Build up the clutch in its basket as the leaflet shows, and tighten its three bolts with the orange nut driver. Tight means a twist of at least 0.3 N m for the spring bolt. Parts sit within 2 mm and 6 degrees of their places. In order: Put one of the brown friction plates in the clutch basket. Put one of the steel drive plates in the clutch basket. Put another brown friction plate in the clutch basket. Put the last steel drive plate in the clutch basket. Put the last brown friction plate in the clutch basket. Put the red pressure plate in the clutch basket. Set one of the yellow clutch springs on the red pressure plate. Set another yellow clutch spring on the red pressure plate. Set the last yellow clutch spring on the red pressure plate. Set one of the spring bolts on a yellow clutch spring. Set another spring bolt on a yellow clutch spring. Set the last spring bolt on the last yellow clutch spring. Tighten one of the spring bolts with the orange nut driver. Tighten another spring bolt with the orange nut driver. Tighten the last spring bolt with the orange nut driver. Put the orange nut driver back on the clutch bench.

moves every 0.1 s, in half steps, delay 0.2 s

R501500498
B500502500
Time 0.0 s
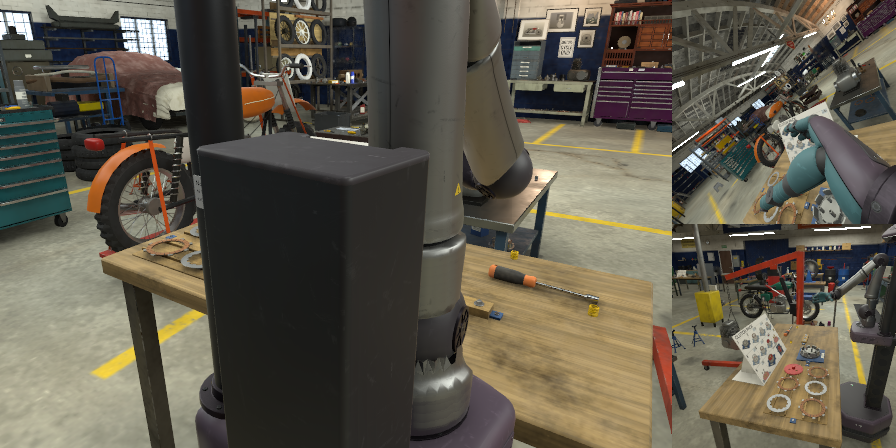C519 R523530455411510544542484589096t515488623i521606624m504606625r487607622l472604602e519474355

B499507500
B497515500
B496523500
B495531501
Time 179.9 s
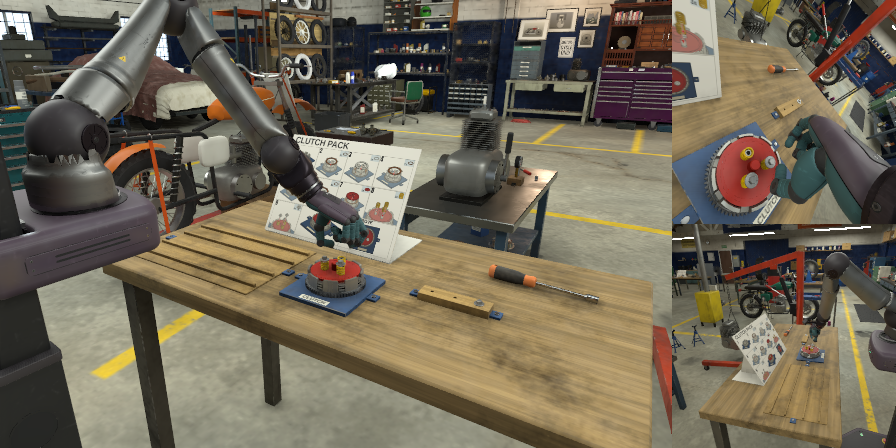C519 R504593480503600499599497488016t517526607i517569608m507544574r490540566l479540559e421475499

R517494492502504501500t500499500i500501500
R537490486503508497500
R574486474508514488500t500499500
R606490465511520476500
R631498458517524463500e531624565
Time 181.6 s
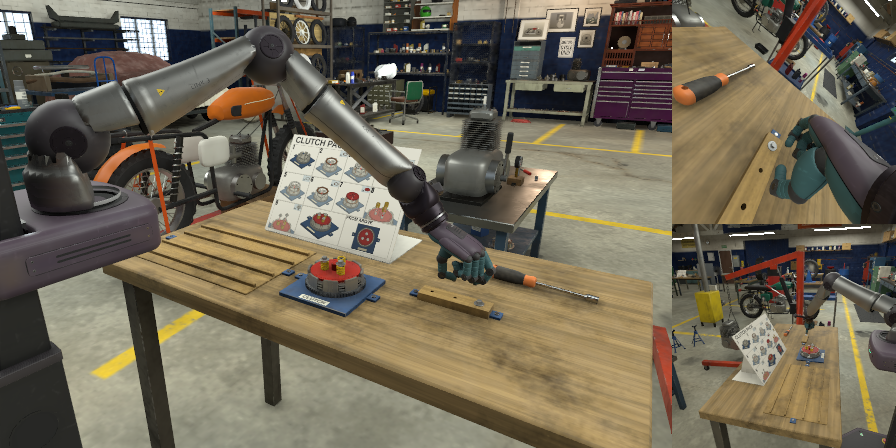C519 R568605462504600499587495450017t517525606i517570608m507544574r490540566l479540559e472498469

hold
hold
hold
hold
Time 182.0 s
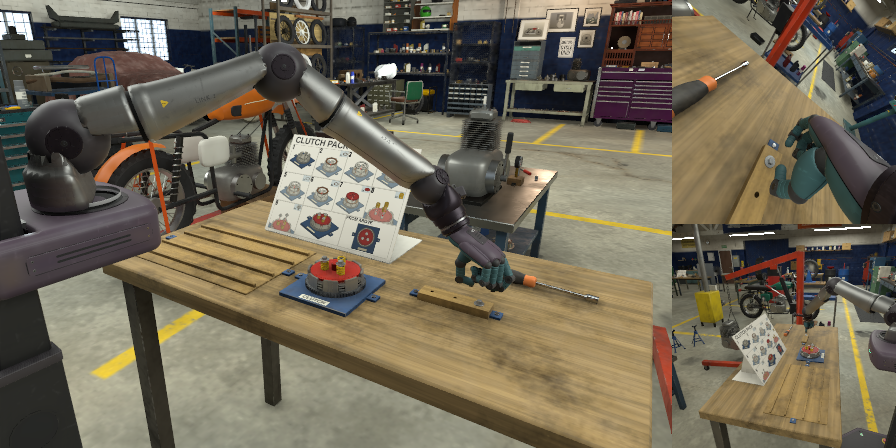C519 R574606460501600499585498447017t517525606i517570608m507544574r490540566l479540559e476503463

hold
hold
R498496501
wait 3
R498506499
R498516499
R498530499
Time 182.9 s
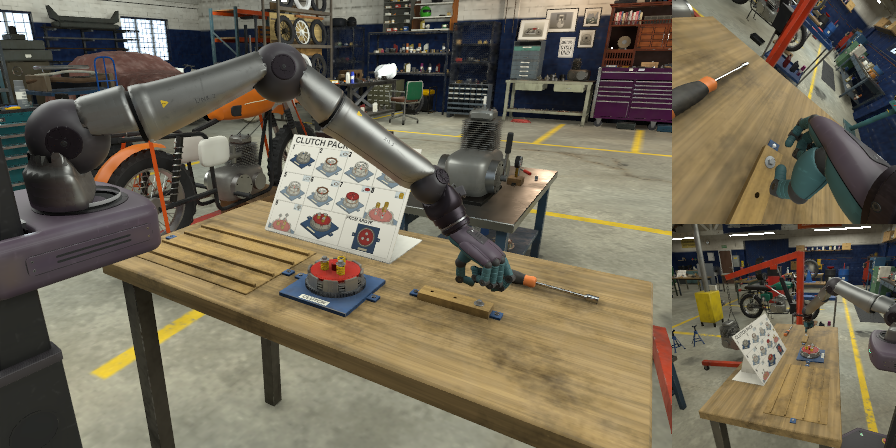C519 R574606460502600499585498447017t517525606i517570608m507544574r490540566l479540559e476503463

R498538501501500498500
R498540501
R496536501
R498526499
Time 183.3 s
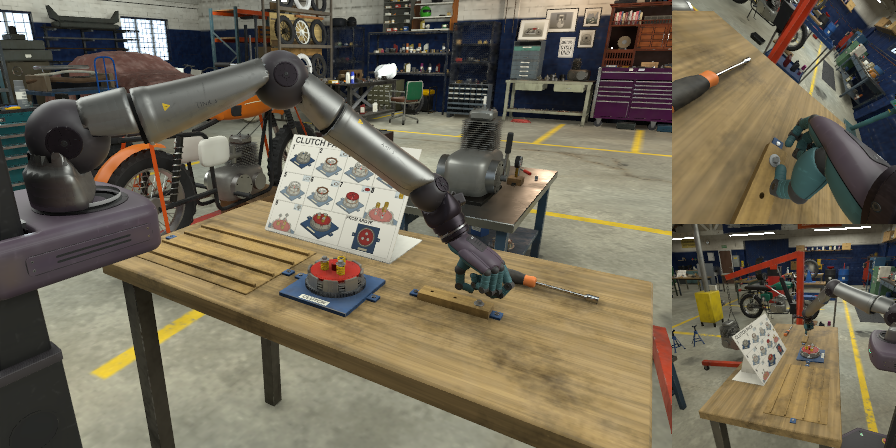C519 R574611460502600499585498447017t517525606i517570608m507544574r490540566l479540559e477506464

R496518499
R498508499
hold
hold
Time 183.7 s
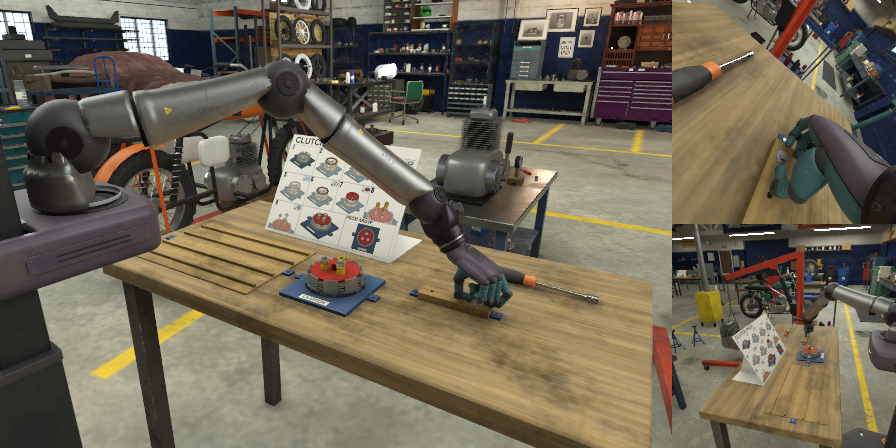C519 R574615460502600499585497447017t517525606i517570608m507544574r490540566l479540559e477510465

hold
R498502499
hold
Rt500499500
Rt500505500i500495500
hold
Rt501504500i501495500
Ri501495500
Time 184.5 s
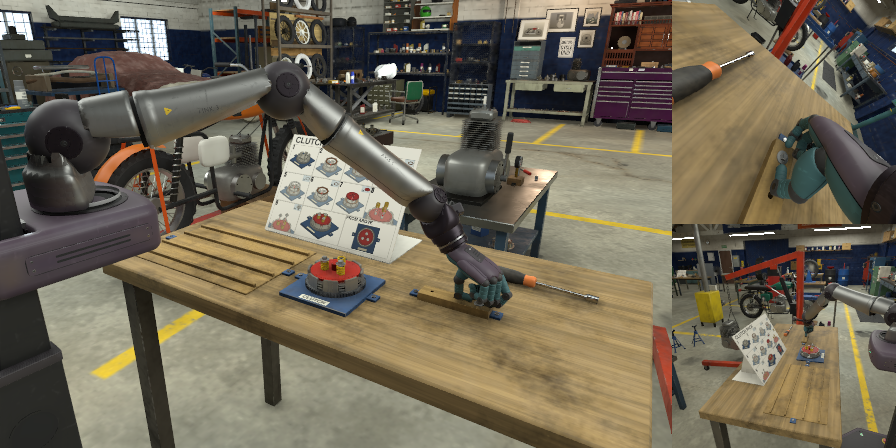C519 R574616460503600499585497447014t517526606i517567608m507544574r490540566l479540559e477511465

Rt501501500i501495500
Rt500502501i500495501
Rt500503501i500496501
R496502499t500501500i500499500
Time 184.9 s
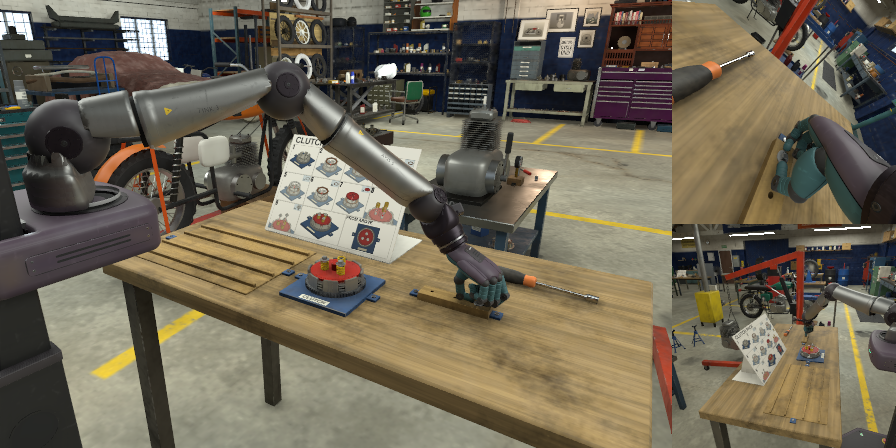C519 R574616460502600499585497447008t517529606i518561607m507544574r490540566l479540559e477511465

R496504499t501503498i501497498m500500498r500500498l500500499
Rt501505497i501495496m500500497r500500497l500500497
Rm500500497
Rm500500497r500500497l500500498
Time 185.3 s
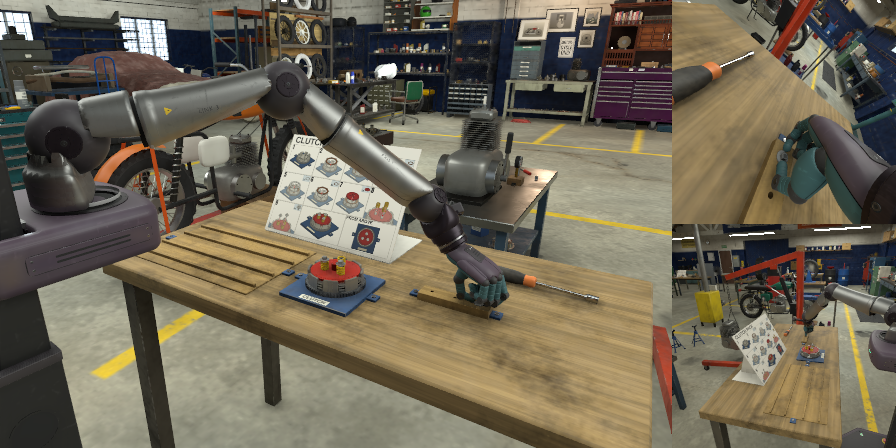C519 R574616460503600499585497447007t517530606i518561608m507544573r490540565l479540559e477511465

Rm500500497r500500497l500500498
Rm500500497l501501498
Rm500500497r500500497l501501498
hold
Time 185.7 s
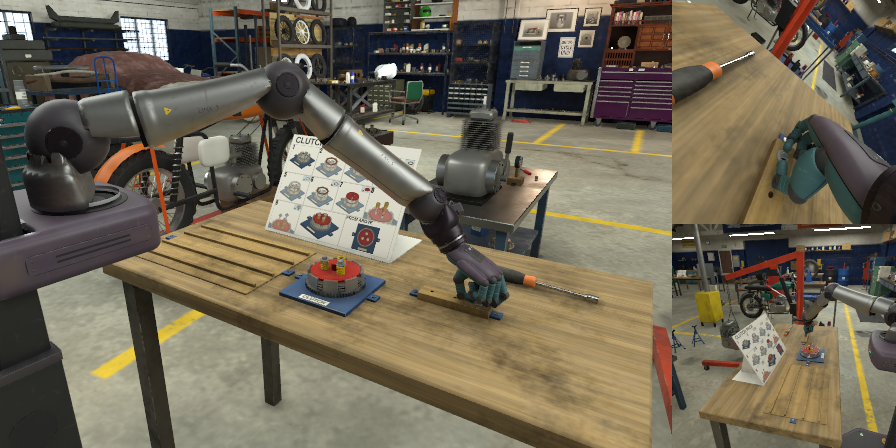C519 R574616460503600499585497447007t518531606i518562608m507544569r490540561l479540555e477511465

Rm500500497r500501497l500500498
R498498499
Rm500500497l500500498
R499496498m500501498r499501498
R499490498
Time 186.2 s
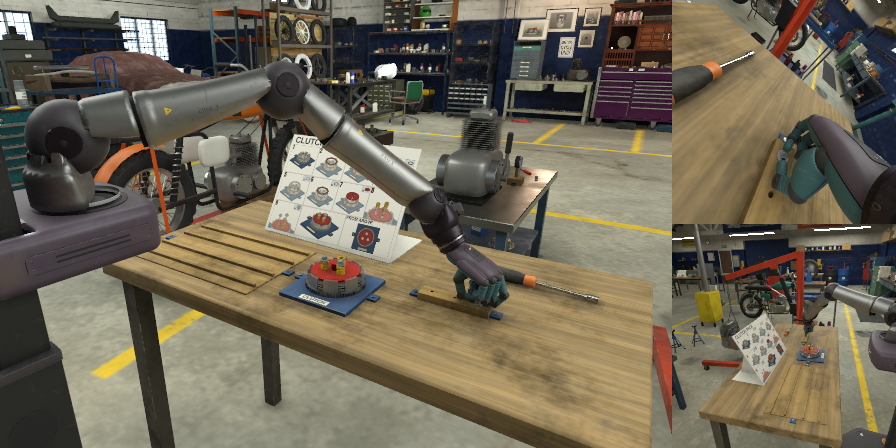C519 R574616460502600499585497447007t518531606i518562608m507544565r491541558l479541552e477511465

R499484498i501493497r499501499l500501499
R499472498
R498464499t500502498i501495498r500502499
R498456499t499500499i500497499m500500501r500501501l500500501
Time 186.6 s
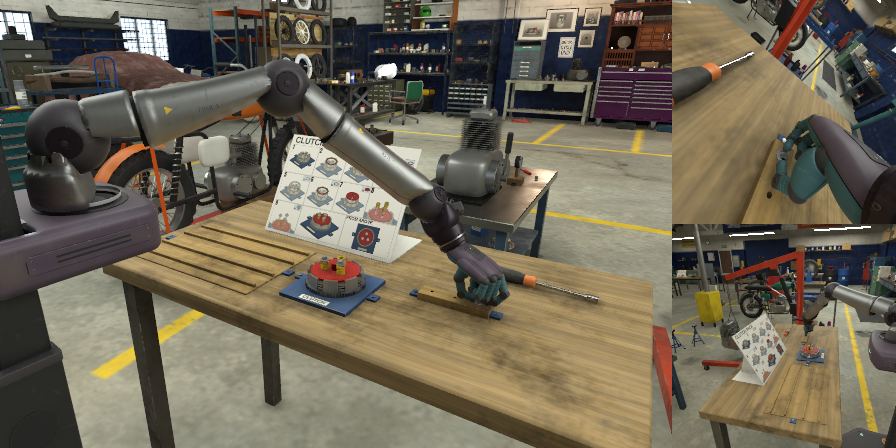C519 R574614460502600499585497447007t518531606i518561608m507545563r490542556l479541551e477510465

R498452499m500500502r500500502
R496458499m500499503l500499502
R496466499t500502499i501496499r500499502l501499502
hold
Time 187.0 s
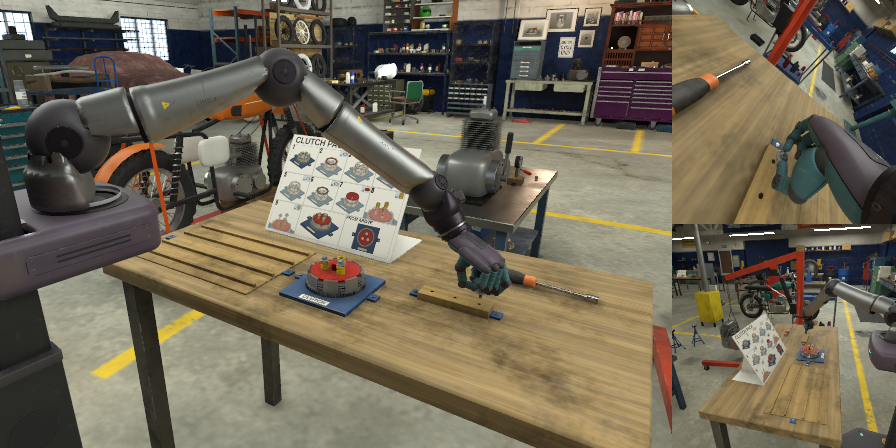C519 R574608460503600499585497447008t517530606i518561608m507545564r490542557l478541552e476505464

hold
hold
hold
R479492506
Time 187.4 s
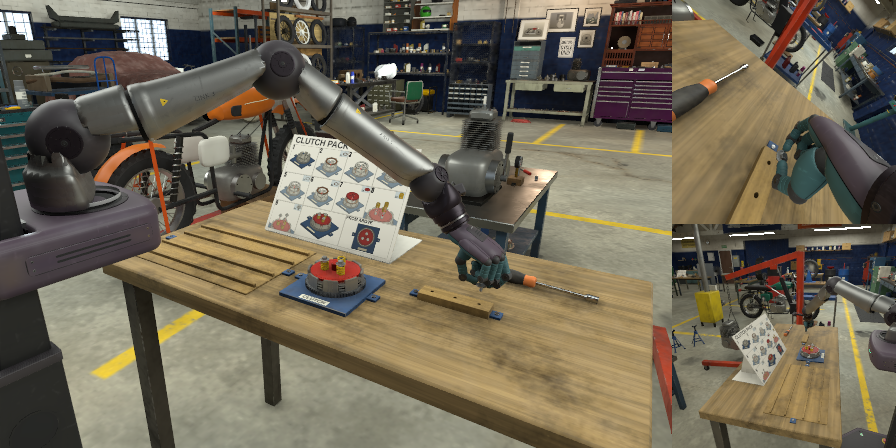C519 R574605460502600499585497447007t517531607i518561609m507544566r490542559l479541554e476502464

R456486516
R419474534
R386462548
R360450559
R345444560i501495497m500500501e390402576
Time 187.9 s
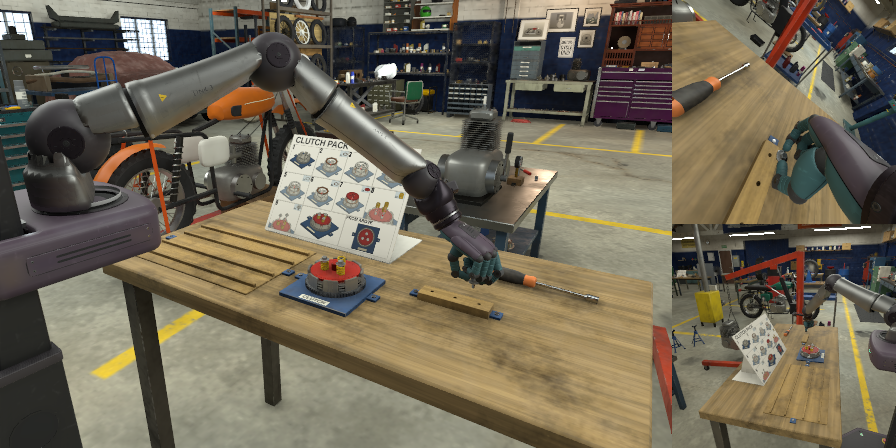C519 R568603462502600499585497447007t517531607i518561609m507544566r490542559l479541554e472498468

R335446564t500503498i501494497m499500500e381410571
R331452565m500501499r500501499l500500499e374420565
R330466567t500504498i501493497m500501498r500501498l500501498e371436562
R331482565498500501500t500505497i501493496m500501497e372452560
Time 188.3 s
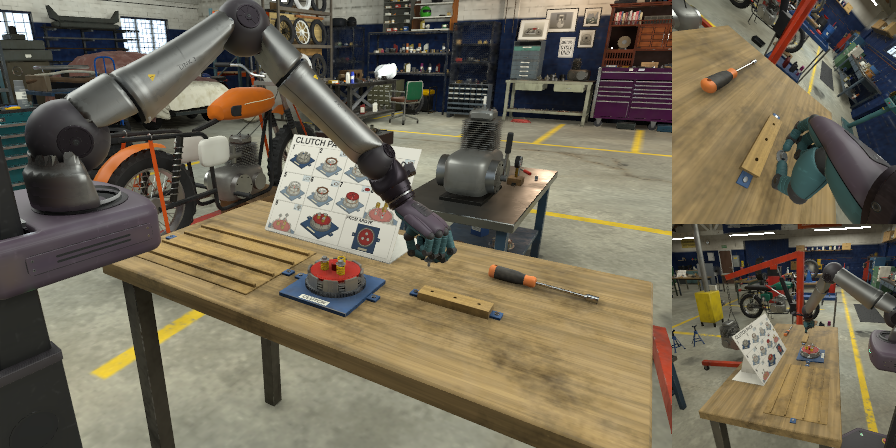C519 R546595472503600499585497447007t517531607i518561609m506544567r490542559l479541554e456482481

R340508561i501492496r500501498
R357530554
R389542542l500500499
R423544529t500503498i501494497
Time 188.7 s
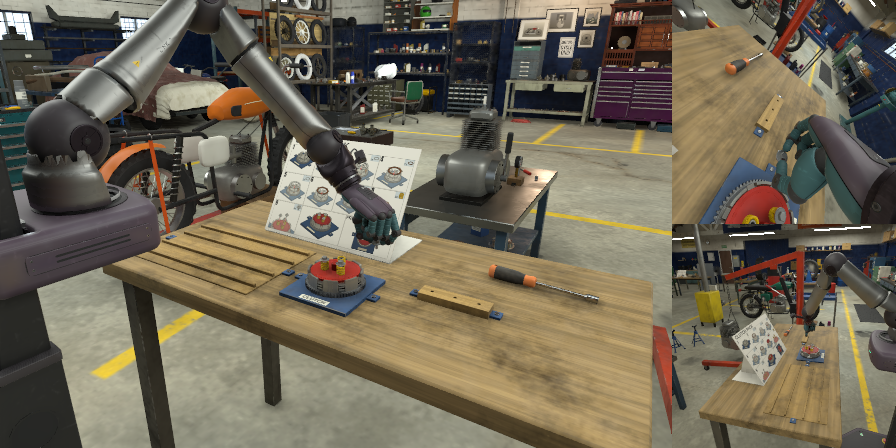C519 R519592484503600499585497447007t517531607i518561609m506545564r490543557l478541552e436474491

R456530516t500502498i501496497m500500501l500500501
R477518506m500499502r500499502
Rl501499502
Ri501495498m500499502r500499502
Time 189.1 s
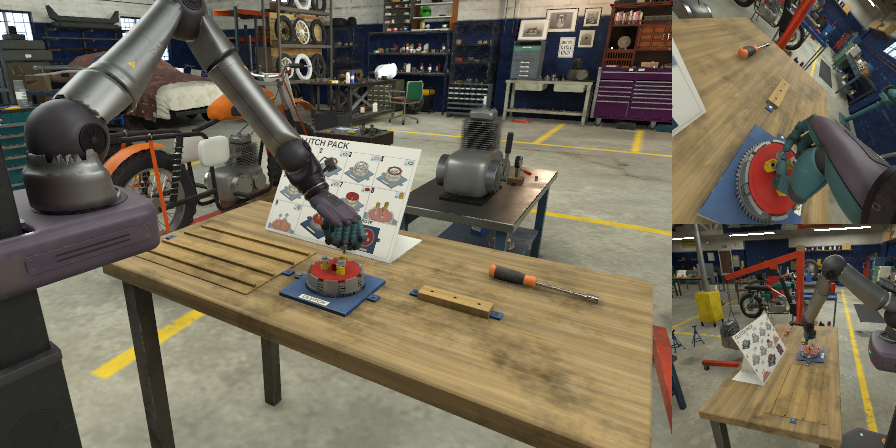C519 R505598490503600498585497447007t518531607i518561608m506545563r490543556l478541551e425477499

hold
hold
hold
hold
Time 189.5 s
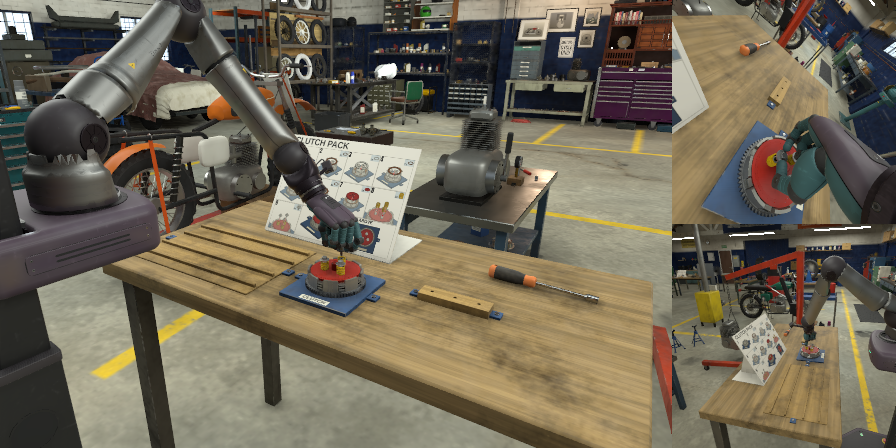C519 R504599490503600498585497447007t518531607i518561608m506544566r490542559l479540553e425478500

R501500496
hold
hold
R501500496
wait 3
R499502498502500501500
R499506498
R499510498
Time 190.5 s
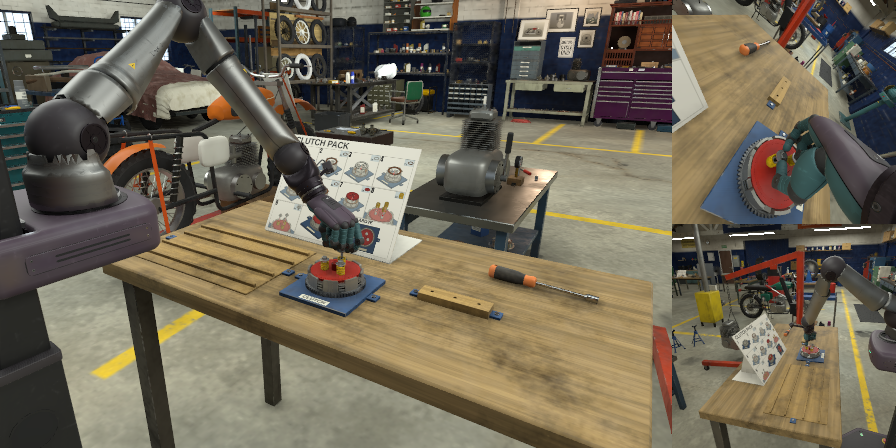C519 R504599490502600498585497447007t518531607i518561608m506544566r490542559l479540553e425478500

R499512498502500501500
R499512498
R501510498
R501510498
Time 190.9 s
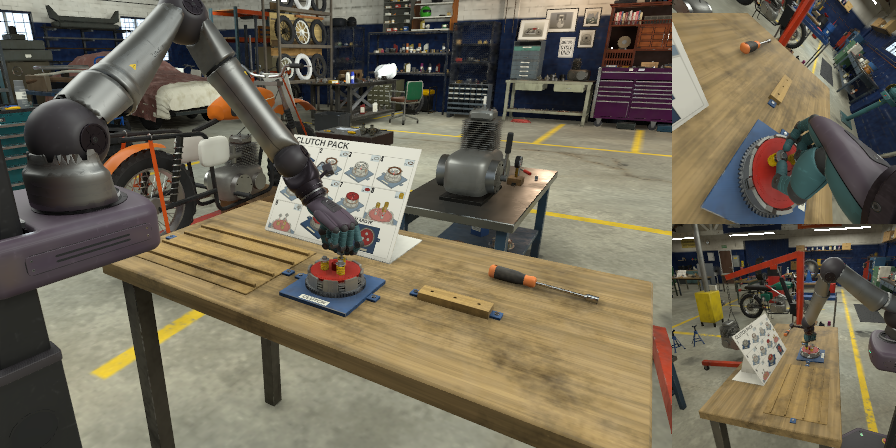C519 R504601490502600499585498447007t518531607i518561608m506544566r490542559l479540553e425479500

hold
hold
Rt499502498m500500501r500500501l500500501
hold
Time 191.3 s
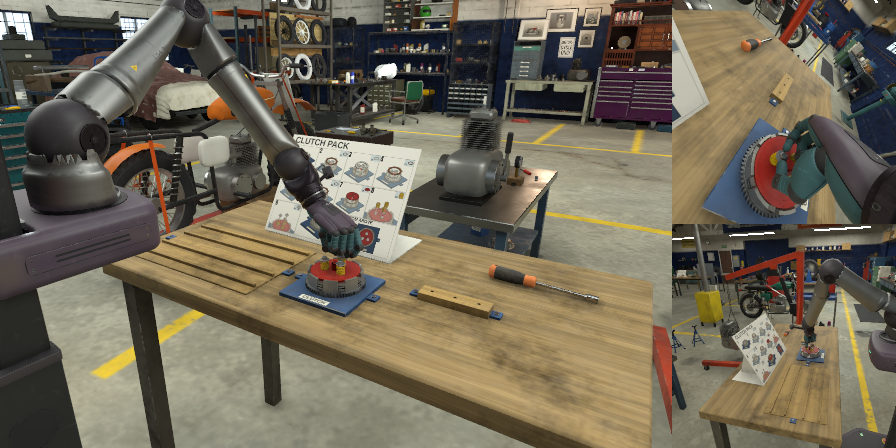C519 R504603490502600499585498447007t518531607i518561608m506544566r490542559l479540553e426480501

hold
Rt499501499i500498499
Rt501500500i500499500m500500499r500500499l500500499
Rt500498500i500502500
Rt500495501i500505500
Rt499494500i499508500m500500502r500500502l500500501
R499500498t500496500m500500505r500499504l501498503
Rt500499499m500500506r500499505l501498503
Rm500500505r500499504l501499503
